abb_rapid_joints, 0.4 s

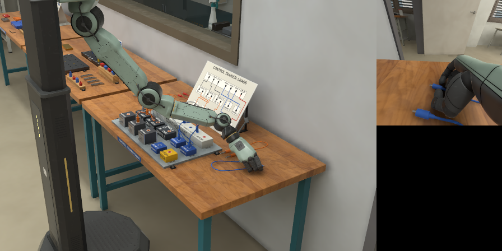R joints 36 32 44 -47 -44 108, 625 -510 -1, 46 -24 -85, -32 -94 9, 8, tips 23 38 127, 24 76 130, 8 52 90, -13 48 80. Torso joints 651. Base. Camera -586 -1843 1078, 48 76 -44, 85 -53 1
MoveAbsJ [35.9,32.4,43.6,-47.3,-43.8,107.9], vmax, fine, tool0;
g_MoveTo 7.6;
Set_thumb [23.0,37.7,127.4];
Set_index [23.8,76.3,130.3];
Set_middle [8.0,52.4,89.6];
Set_ring [-13.4,48.1,79.7];
Set_torso [651.3];
Set_base [0.0,0.0,0.0];

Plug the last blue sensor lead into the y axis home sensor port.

MoveAbsJ [36.0,32.4,43.1,-47.6,-43.4,108.1], vmax, fine, tool0;
g_MoveTo 2.7;
Set_thumb [22.0,40.5,128.7];
Set_index [23.8,71.3,130.3];
Set_middle [7.9,52.4,90.2];
Set_ring [-13.4,48.1,80.3];
Set_base [0.1,0.0,0.0];
